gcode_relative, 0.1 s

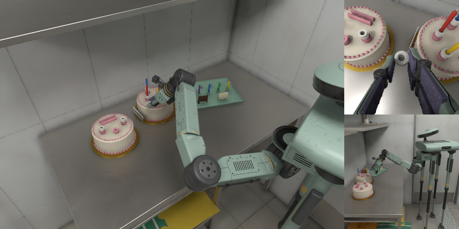R 803 98 182, 65 9 -76, 14 -99 0, 21. Base. Camera 174 712 897, 48 -57 -67, -77 -64 0

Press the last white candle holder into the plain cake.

G91 G1 X7.0 Y23.1 Z0.1 A-0.2 B-0.2 C1.3 S0.0
